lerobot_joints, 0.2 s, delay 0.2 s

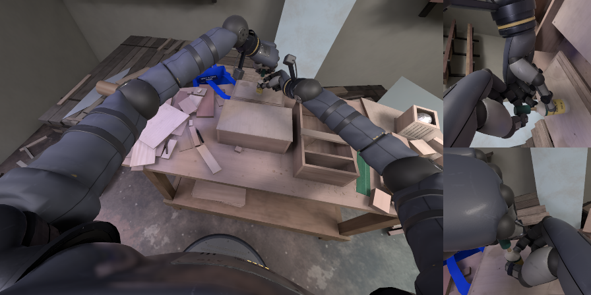R joints 63 26 -66 75 -142 33 -87, 736 -27 897, 27 76 -59, 95 -31 5, 4, tips 17 34 124, 16 62 125, 6 45 62, -10 43 56, -22 42 51. L joints 77 10 -62 58 72 -54 -58, 737 -23 951, 58 2 -82, -6 100 -2, 2, tips 16 -36 124, 16 -60 125, 7 -45 63, -10 -43 56, -22 -42 51. Torso joints 617. Camera 120 14 1317, 56 11 -82, 19 -98 0
{"right_j1.pos": 62.7, "right_j2.pos": 25.8, "right_j3.pos": -66.3, "right_j4.pos": 75.3, "right_j5.pos": -142.0, "right_j6.pos": 33.5, "right_j7.pos": -87.3, "right_grip.pos": 5, "right_thumb_x.pos": 16.8, "right_thumb_y.pos": 34.0, "right_thumb_z.pos": 124.1, "right_index_x.pos": 16.0, "right_index_y.pos": 61.5, "right_index_z.pos": 124.8, "right_middle_x.pos": 6.2, "right_middle_y.pos": 45.2, "right_middle_z.pos": 62.5, "right_ring_x.pos": -10.4, "right_ring_y.pos": 43.2, "right_ring_z.pos": 55.6, "right_little_x.pos": -22.1, "right_little_y.pos": 41.6, "right_little_z.pos": 50.8, "left_j1.pos": 76.6, "left_j2.pos": 10.2, "left_j3.pos": -61.8, "left_j4.pos": 58.1, "left_j5.pos": 72.2, "left_j6.pos": -53.9, "left_j7.pos": -58.3, "left_grip.pos": 2, "left_thumb_x.pos": 15.5, "left_thumb_y.pos": -35.9, "left_thumb_z.pos": 124.2, "left_index_x.pos": 15.6, "left_index_y.pos": -60.3, "left_index_z.pos": 125.1, "left_middle_x.pos": 6.7, "left_middle_y.pos": -45.1, "left_middle_z.pos": 62.9, "left_ring_x.pos": -9.9, "left_ring_y.pos": -43.4, "left_ring_z.pos": 55.7, "left_little_x.pos": -21.8, "left_little_y.pos": -41.9, "left_little_z.pos": 50.7, "t1.pos": 617.0}

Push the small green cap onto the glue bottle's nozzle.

{"right_j1.pos": 62.6, "right_j2.pos": 25.7, "right_j3.pos": -66.5, "right_j4.pos": 74.9, "right_j5.pos": -141.7, "right_j6.pos": 33.4, "right_j7.pos": -87.5, "right_grip.pos": 0, "right_thumb_x.pos": 15.9, "right_thumb_y.pos": 53.0, "right_thumb_z.pos": 117.1, "right_index_x.pos": 18.5, "right_index_y.pos": 43.9, "right_index_z.pos": 118.1, "right_middle_x.pos": 6.1, "right_middle_y.pos": 44.8, "right_middle_z.pos": 63.2, "right_ring_x.pos": -10.6, "right_ring_y.pos": 43.5, "right_ring_z.pos": 55.4, "right_little_x.pos": -21.6, "right_little_y.pos": 41.6, "right_little_z.pos": 50.7, "left_j1.pos": 75.7, "left_j2.pos": 10.0, "left_j3.pos": -61.9, "left_j4.pos": 57.5, "left_j5.pos": 72.0, "left_j6.pos": -53.1, "left_j7.pos": -59.0, "left_grip.pos": 0, "left_thumb_x.pos": 16.4, "left_thumb_y.pos": -45.8, "left_thumb_z.pos": 121.1, "left_index_x.pos": 17.6, "left_index_y.pos": -50.3, "left_index_z.pos": 122.0, "left_middle_x.pos": 6.7, "left_middle_y.pos": -45.2, "left_middle_z.pos": 62.9, "left_ring_x.pos": -10.0, "left_ring_y.pos": -43.7, "left_ring_z.pos": 55.5, "left_little_x.pos": -21.3, "left_little_y.pos": -41.4, "left_little_z.pos": 50.9, "t1.pos": 616.8}
